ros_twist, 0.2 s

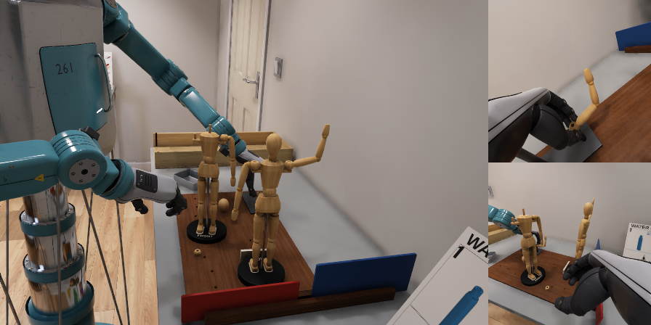R 345 -133 982, -19 54 -82, 94 34 0, 33, tips 15 23 125, 24 71 126, 6 71 125. L 513 265 850, 15 -18 -97, -95 -30 -9, 14, tips 15 -31 124, 24 -59 125, 7 -59 126. Base. Camera 585 -727 1333, -12 92 -36, 99 15 6

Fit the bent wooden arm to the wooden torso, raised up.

right_twist: {linear: {x: 0.000, y: 0.000, z: 0.000}, angular: {x: 0.00, y: 0.00, z: 0.00}}
right_gripper: {position: 0.034}
right_thumb: {thumb_x: 0.000, thumb_y: 0.000, thumb_z: 0.000}
right_index: {index_x: 0.000, index_y: 0.000, index_z: 0.000}
right_middle: {middle_x: 0.000, middle_y: 0.000, middle_z: 0.000}
left_twist: {linear: {x: -0.018, y: -0.012, z: 0.112}, angular: {x: 0.00, y: 0.00, z: -0.19}}
left_gripper: {position: 0.000}
left_thumb: {thumb_x: 0.000, thumb_y: -0.006, thumb_z: -0.002}
left_index: {index_x: 0.000, index_y: 0.000, index_z: 0.000}
left_middle: {middle_x: -0.003, middle_y: 0.006, middle_z: -0.006}
cmd_vel: {linear: {x: 0.000, y: 0.000}, angular: {z: 0.00}}
